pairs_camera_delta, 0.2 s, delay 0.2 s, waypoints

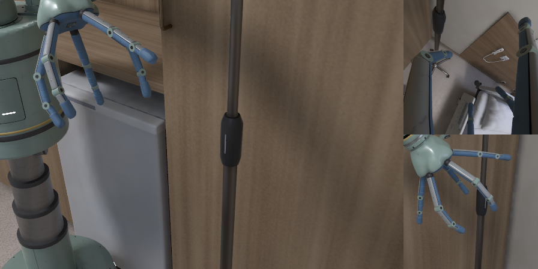R -160 -47 723, 34 94 2, -82 31 -47, 139, tips 0 -80 192, 139 -45 165, 43 60 192, -43 60 192, -139 -45 165. Camera 1576, 0 -85 -53

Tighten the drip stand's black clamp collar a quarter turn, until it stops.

position x=-8 y=+18 z=-5 rotation rx=-1.8 ry=-5.5 rz=-7.3 grip=-9 thumb thumb_x=+0 thumb_y=+8 thumb_z=+0 index index_x=+0 index_y=+0 index_z=+0 middle middle_x=-2 middle_y=-3 middle_z=+0 ring ring_x=+2 ring_y=-3 ring_z=+0 little little_x=+0 little_y=+0 little_z=+0
